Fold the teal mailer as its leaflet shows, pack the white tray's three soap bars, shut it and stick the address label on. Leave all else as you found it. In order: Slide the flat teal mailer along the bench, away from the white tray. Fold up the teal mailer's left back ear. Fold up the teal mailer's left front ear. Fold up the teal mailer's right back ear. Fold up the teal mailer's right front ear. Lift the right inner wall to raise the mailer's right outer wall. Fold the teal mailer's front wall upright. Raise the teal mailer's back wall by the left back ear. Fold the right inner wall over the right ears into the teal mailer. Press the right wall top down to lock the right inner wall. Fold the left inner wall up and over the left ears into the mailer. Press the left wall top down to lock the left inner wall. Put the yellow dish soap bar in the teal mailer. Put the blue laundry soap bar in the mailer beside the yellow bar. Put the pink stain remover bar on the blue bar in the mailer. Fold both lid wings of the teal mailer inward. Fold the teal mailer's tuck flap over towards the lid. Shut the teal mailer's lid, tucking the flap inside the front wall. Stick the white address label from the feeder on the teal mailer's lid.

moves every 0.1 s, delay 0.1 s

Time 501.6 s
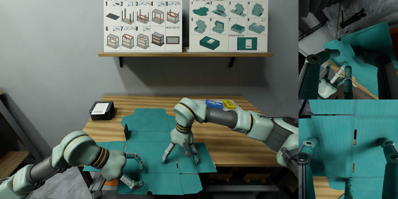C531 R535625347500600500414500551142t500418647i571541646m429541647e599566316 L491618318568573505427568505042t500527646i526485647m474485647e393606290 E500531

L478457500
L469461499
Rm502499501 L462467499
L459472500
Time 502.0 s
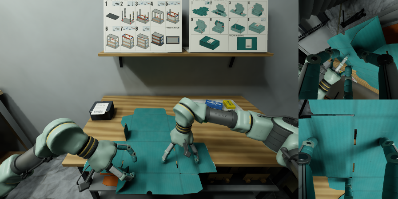C531 R535625347500600500414500551142t500418647i571541646m429541647e598566316 L483605318568573505427568505045t500531647i526485647m474485647e388598292 E500531

L459477500t500499500
Rt500504502 L468482500
Ri499499501 L481490499
hold
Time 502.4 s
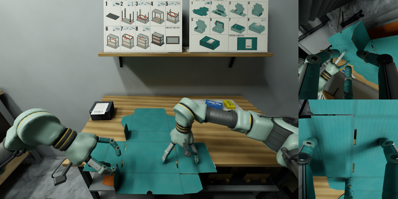C531 R535625347500600500414500551142t500418647i571541646m429541647e599566316 L470598318568573505427568505044t500530647i526485647m474485647e379591285 E500531

hold
hold
Rt500503501m503499501
R501501498t500507500i495496500m506497500 L501498503500500502500t500506500i505497500m495497500
R501490498t500512500i490494500m511494500 L502496512499500508500t500514500i512493500m488493500
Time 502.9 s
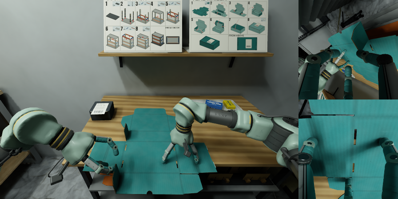C531 R535625347500600500414500551142t500418647i571541647m429541647e598566316 L469597318568573505427568505044t500530647i526485647m474485647e377590284 E500531

R502478499t500512500i489494500m511494500 L503494522498500515500t500521500i518490500m481489500
R504467502t500510500i490494500m510494500 L504493528497499519500t500525500i522488500m478487500
R507464506501499502500t500506500i490494500m510494500 L504493530497499521500t500526500i523487500m477486500
R511469511503496506500t500505500i490494500m510494500 L504495530497499521500t500526499i524486499m477486499
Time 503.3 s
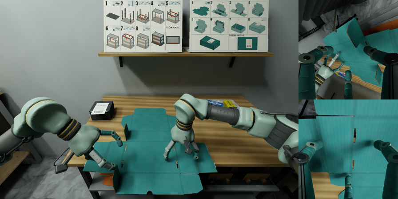C531 R535619346500600500414500550121t500431647i559534647m441534647e599562316 L469597324558581503419558504086t500552647i543475647m456475647e382584293 E500531

R514476516505492511500t500505500i490494500m510494500 L505497530497499521500t500521500i520488499m480489499
R517486519507488516500t500506500i490494500m510494500 L507502530498499521500t500512500
R518493521509485519500t500507500i490494500m510494500 L509507530499499521500t500505500
R518498521510484520500t500508500i490494500m510494500 L510513529500499520500t500502500
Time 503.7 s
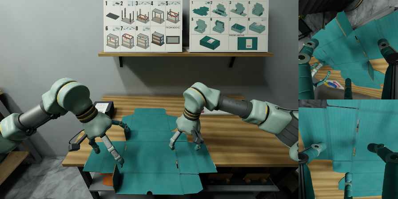C531 R539611351490599504411489543098t500439647i547527647m453527647e605560313 L470596334537593500407537501142t500580647i570460647m430460647e392571306 E500531

R518499521511484521500t500509500i490494500m510494500 L510517527500500518500
R518500521510484521500t500509500i490494500m510494500 L509519525500500517500
R518500521510484521500t500509500i489494500m511494500 L508521523501500515500
R517500522510484520500t500511500i491495500m506497500 L508524520501500513500
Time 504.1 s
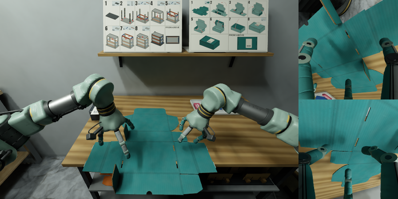C531 R544610359465593511410463523072t500449647i535520647m465520647e615567304 L472602344515599499401515501142t500583647i571459646m429459646e403563315 E500531

R517499522511484521500t500512500i495497500m505497500 L506528516501500510500
R516499522511484521500t500513500i497498500m503498500 L504531510500500507500
R515499520510486519500t500503499i496498499m504497499 L502533505
R509499513507490512500t500512496i483490493m518490493 L500534501
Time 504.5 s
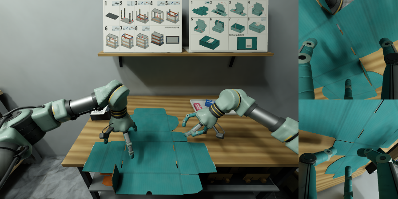C531 R549610367441580512420441501050t500464647i527515647m473516647e619574299 L474611350501600500400501501142t500583647i571459646m429459646e411563319 E500531

Rt500502500i499499500m501500500 L499532499
Rt500510498i492496497m508496497 L499525499501500500500
R499498498500500500500t500499502i508505503m492505503 L499518499
Rt500499501 L500512499
